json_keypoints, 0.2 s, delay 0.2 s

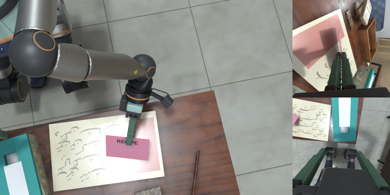R 436 22 262, 0 0 -100, 0 -100 0, 80. L 488 337 66, 70 -30 -65, 60 -25 76, 1. Camera 554 359 965, -19 5 -98, 20 98 1
{"right": {"points": [435.5, 21.8, 382.2, 435.8, 71.9, 262.2, 435.6, -28.1, 262.1]}, "left": {"points": [404.7, 373.6, 143.5, 494.8, 334.3, 73.8, 482.1, 339.8, 57.6]}}

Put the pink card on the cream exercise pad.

{"right": {"points": [435.5, 22.1, 382.4, 435.8, 72.2, 262.4, 435.6, -27.8, 262.3]}, "left": {"points": [412.9, 362.2, 135.0, 501.8, 321.9, 64.4, 489.7, 327.2, 49.0]}}
